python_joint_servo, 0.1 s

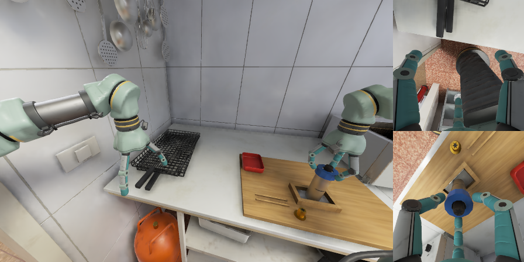R joints 28 127 -40 99 -87 95 161, 228 -618 175, 0 0 -100, 91 -42 0, 60, tips 0 -37 147, 33 19 147, -33 19 147. L joints 111 9 -87 82 -113 122 -57, 482 -16 203, 0 0 -100, 0 -100 0, 142, tips 0 82 147, 71 -41 147, -71 -41 147. Torso joints 304. Base. Camera 107 -43 500, 81 -39 -44, -43 -90 0
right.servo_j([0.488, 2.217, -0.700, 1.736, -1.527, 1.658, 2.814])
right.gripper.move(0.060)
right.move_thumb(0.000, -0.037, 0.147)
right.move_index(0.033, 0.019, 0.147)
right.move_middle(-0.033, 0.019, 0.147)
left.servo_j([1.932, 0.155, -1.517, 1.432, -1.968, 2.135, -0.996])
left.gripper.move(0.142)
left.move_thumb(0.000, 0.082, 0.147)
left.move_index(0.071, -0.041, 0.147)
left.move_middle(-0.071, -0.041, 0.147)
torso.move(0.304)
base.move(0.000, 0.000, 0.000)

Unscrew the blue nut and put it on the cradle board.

right.servo_j([0.499, 2.206, -0.720, 1.754, -1.536, 1.635, 2.836])
right.gripper.move(0.050)
right.move_thumb(0.000, -0.032, 0.147)
right.move_index(0.028, 0.016, 0.147)
right.move_middle(-0.028, 0.016, 0.147)
left.servo_j([1.932, 0.157, -1.517, 1.433, -1.968, 2.135, -0.996])
